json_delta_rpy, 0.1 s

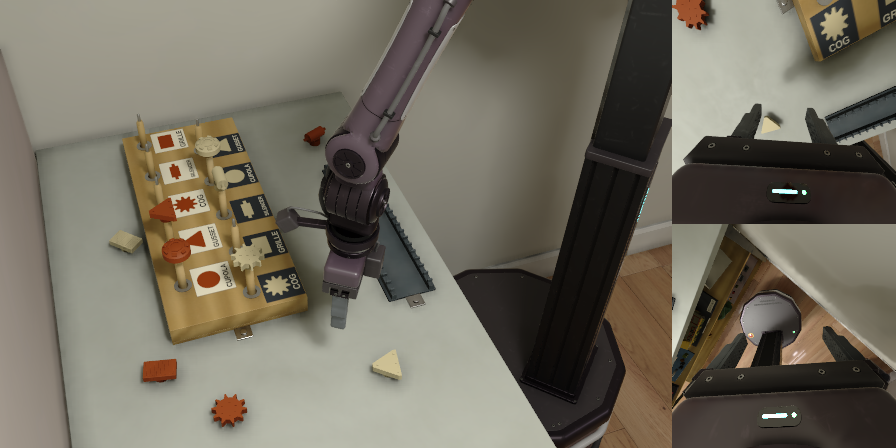R 278 -131 988, 0 0 -100, 0 -100 0, 110. L 148 568 907, 6 1 -100, 25 -97 1, 64. Base. Camera -206 1250 1788, 34 -64 -69, -88 -48 0

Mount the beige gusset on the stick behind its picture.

{"right": {"position": {"x": -0.4, "y": -0.1, "z": 0.1}}, "left": {"position": {"x": -19.0, "y": -0.1, "z": -8.1}, "rotation": {"roll": 0.3, "pitch": -1.9, "yaw": -2.0}}}
